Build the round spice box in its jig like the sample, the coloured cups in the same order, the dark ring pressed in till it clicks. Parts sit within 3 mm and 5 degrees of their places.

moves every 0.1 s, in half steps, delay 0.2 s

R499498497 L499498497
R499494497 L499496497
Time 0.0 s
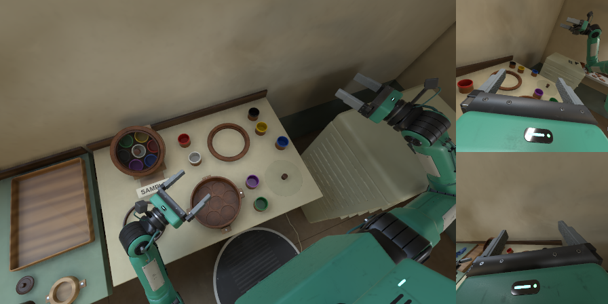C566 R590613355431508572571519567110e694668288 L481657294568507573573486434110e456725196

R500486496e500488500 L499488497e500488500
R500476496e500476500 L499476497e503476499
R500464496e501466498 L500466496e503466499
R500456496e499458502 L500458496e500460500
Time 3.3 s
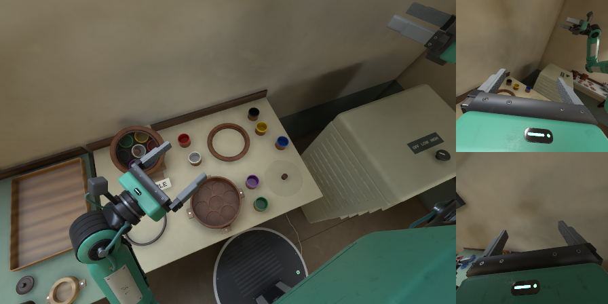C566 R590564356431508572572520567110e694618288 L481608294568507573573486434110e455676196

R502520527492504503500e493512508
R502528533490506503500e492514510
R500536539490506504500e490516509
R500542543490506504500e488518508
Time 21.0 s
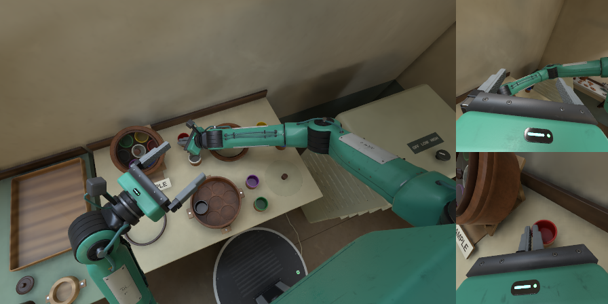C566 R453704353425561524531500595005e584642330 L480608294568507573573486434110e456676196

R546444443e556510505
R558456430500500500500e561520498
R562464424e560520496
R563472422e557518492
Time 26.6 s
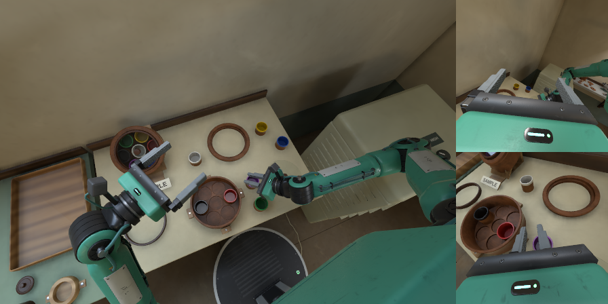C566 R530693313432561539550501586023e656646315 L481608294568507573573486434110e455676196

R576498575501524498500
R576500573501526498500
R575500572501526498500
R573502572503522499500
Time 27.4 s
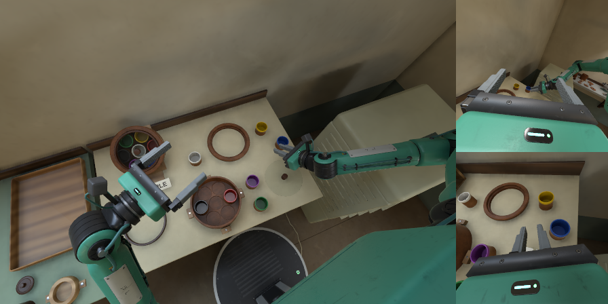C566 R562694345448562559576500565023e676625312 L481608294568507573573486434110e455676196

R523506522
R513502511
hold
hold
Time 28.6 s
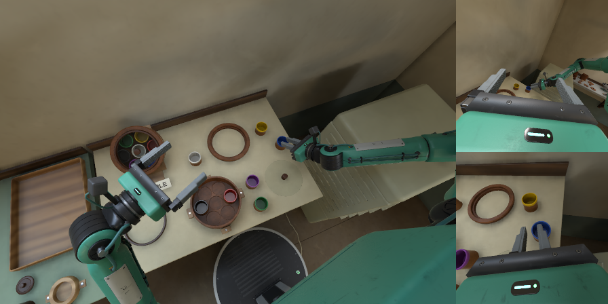C566 R567696351450562560577499564023e679621311 L481608294568507573573486434110e455676196

hold
R491502505
R484508513
R481518514499500502500
R485528511
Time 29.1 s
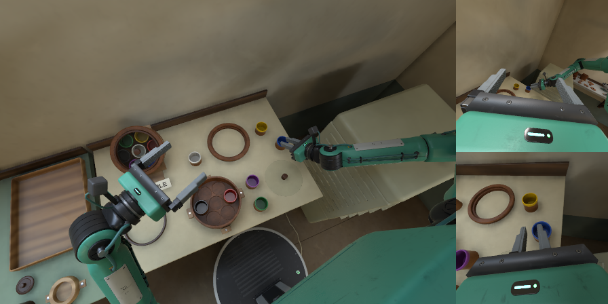C566 R566696352450562560577500564023e677623312 L481608294568507573573486434110e455676196

R491534505
R496536500
R499530497
R501518498
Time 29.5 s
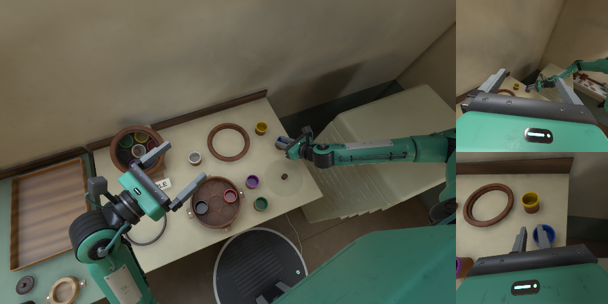C566 R563703355449562560577501564023e674629312 L481608294568507573573486434110e455676196

R501508498
hold
hold
R499496497500502500477
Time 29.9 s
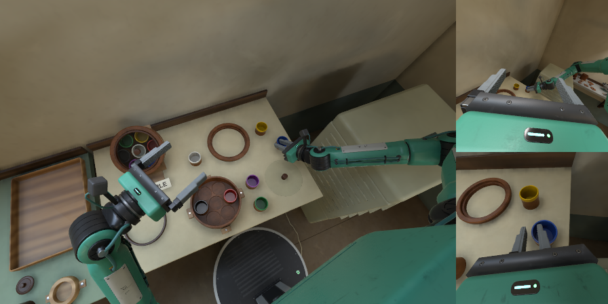C566 R563707355449562560577501564023e673631311 L481608294568507573573486434110e455676196

hold
hold
hold
hold
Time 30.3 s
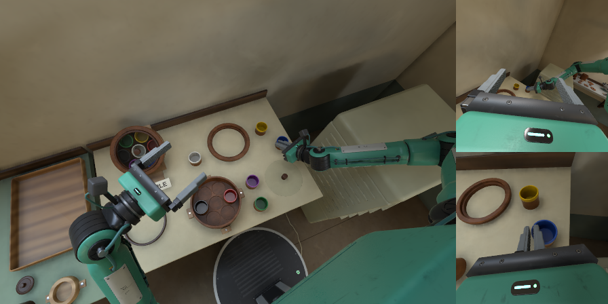C566 R563707355450562561577501563005e673631311 L481608294568507573573486434110e455676196

hold
R500482496
R497462492
R481452473
R460450450
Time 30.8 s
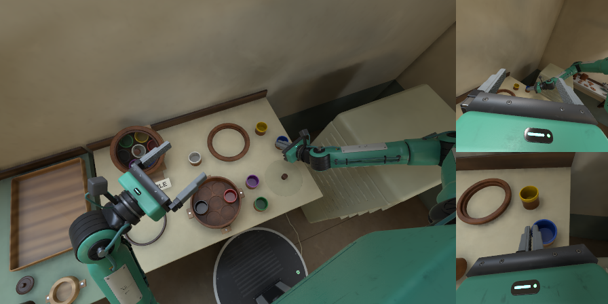C566 R563705355450562561577501563005e674629312 L481608294568507573573486434110e455676196

R447456432
R440462423502498501500
R435470419
R434476416
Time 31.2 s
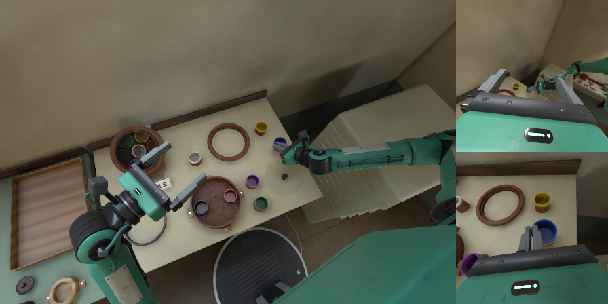C566 R554695343450562561577501564005e669634313 L481608294568507573573486434110e455676196

R434478416
R434480416
R434484416
R437486415501500498500
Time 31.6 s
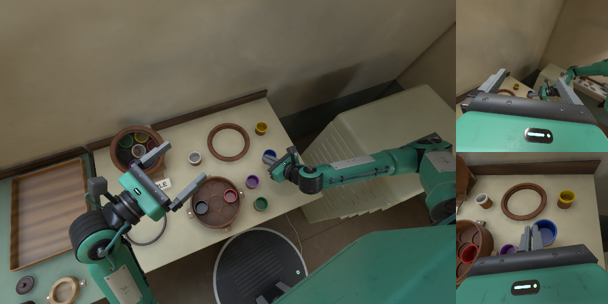C566 R540690325449561561577500564005e656649311 L481608294568507573573486434110e455676196

R435488414
R434490416
R434492416
R437494415500498500500
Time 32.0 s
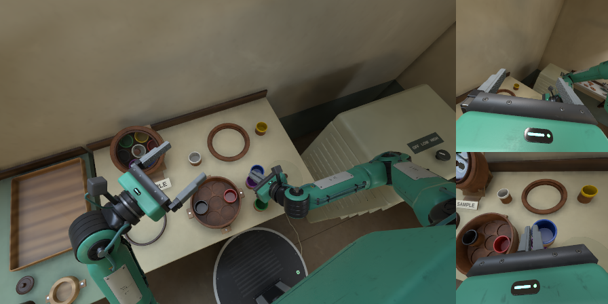C566 R525687307450561561577500564005e637665305 L481608294568507573573486434110e455676196

R436498417
R439502420
R449504428
R458504443
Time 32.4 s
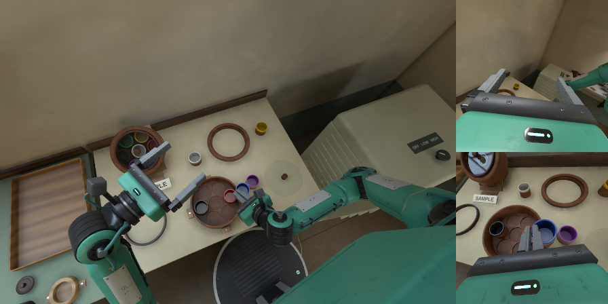C566 R511686289450562561577500564005e617676294 L481608294568507573573486434110e455676196

R469506458
R481506471
R493504486
R500500496
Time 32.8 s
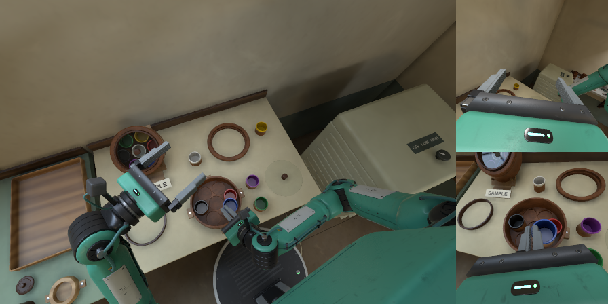C566 R502688278450562561577500564005e607679288 L480608293568507573573486434110e455676196

hold
hold
hold
hold
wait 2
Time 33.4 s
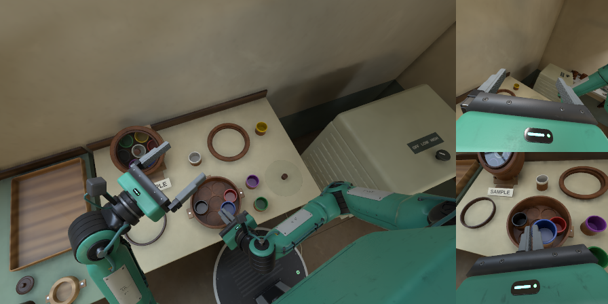C566 R501688277450562560577500564005e607679287 L480608294568507573573486434110e455676196

hold
R504500501
R506500502
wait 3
R503514497
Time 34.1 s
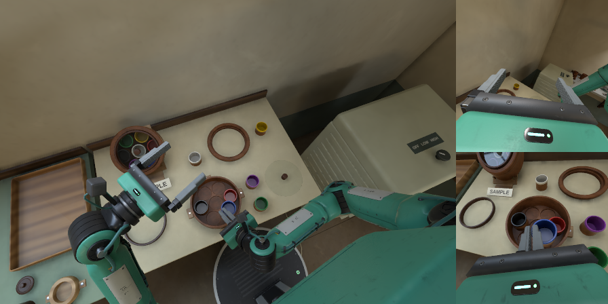C566 R502688277450562560577500564005e608679288 L481608294568507573573486434110e455676196

R503534497499500502500
R503548499498500506500
R503554499496500505500
R504550500497500503500
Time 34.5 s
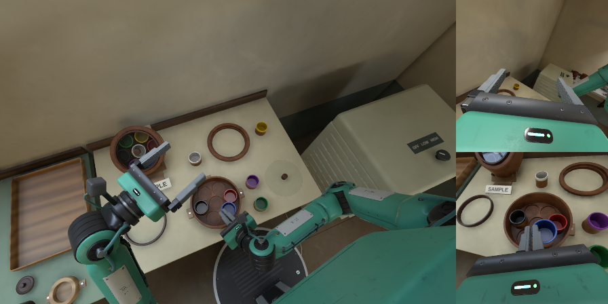C566 R502695277449561560577502564005e610679287 L480608294568507573573486434110e455676196

R503538499
R501526498
R503516499
R503506499
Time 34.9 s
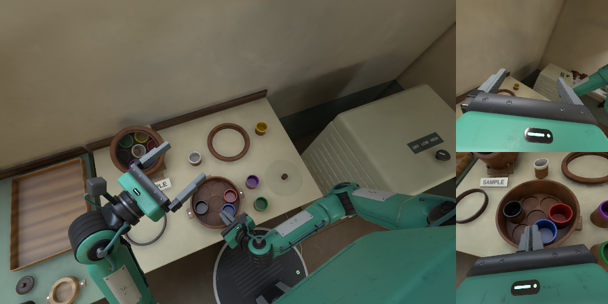C566 R502704277448561559577503564005e613680286 L481608294568507573573486434110e455676196

hold
hold
R503500499500500500510
R503500499500500500509
hold
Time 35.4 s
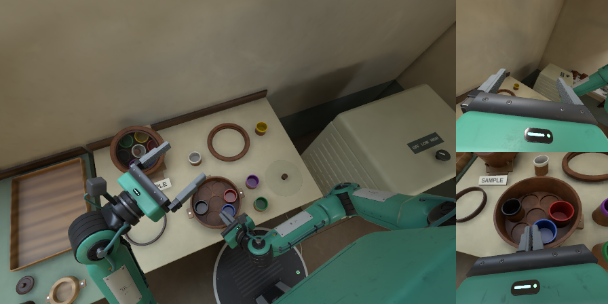C566 R502705277448561559577504564006e613680286 L481608294568507573573486434110e455676196

hold
R500490500
R500472500
R513460510
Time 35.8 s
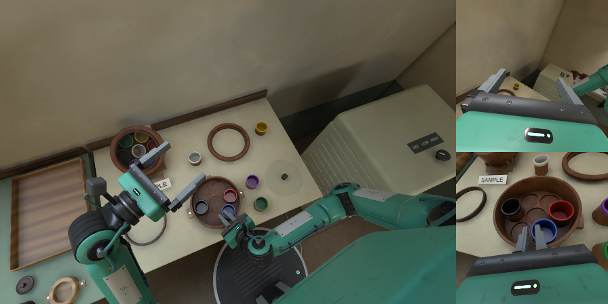C566 R502705277448561559577504564013e613680286 L481608294568507573573486434110e455676196

R536460529500500500503
R557466551501500498509
R572474563
R576484569503500499500
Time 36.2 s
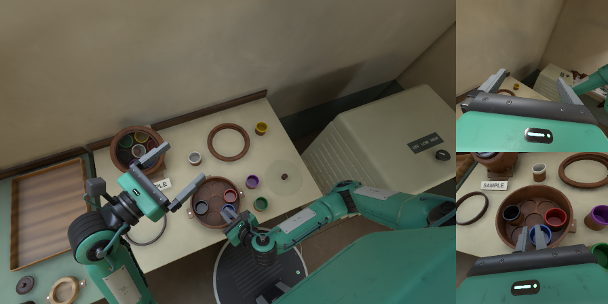C566 R507697281448562559577503564023e620677292 L480608293568507573573486434110e455676196

R578490569
R576494569501502498500
R577498567501502496500
R570502562
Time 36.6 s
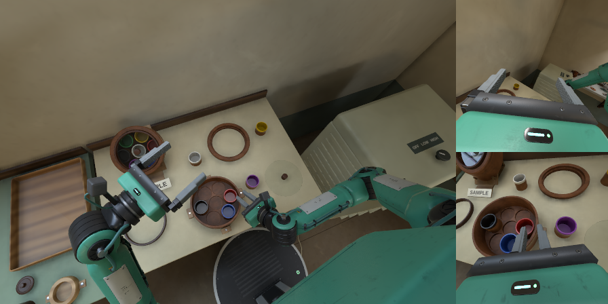C566 R524694296448562560577502564022e639666301 L481608294568507573573486434110e455676196

R559504551
R545506539
R531506525
R518504514
